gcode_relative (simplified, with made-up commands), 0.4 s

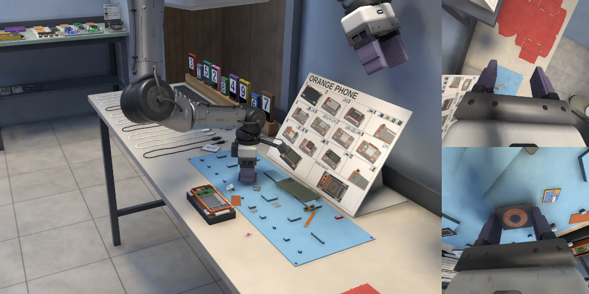R 192 -40 20, 0 0 -100, 69 -72 0, 58. L 624 -116 442, 56 0 -83, -1 -100 -1, 63. Base. Camera 1060 -900 645, -69 60 -41, 66 75 0

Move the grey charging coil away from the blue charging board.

T1 G91 G1 X0.1 Y0.0 Z0.7 A0.0 B0.0 C0.0 S62.1
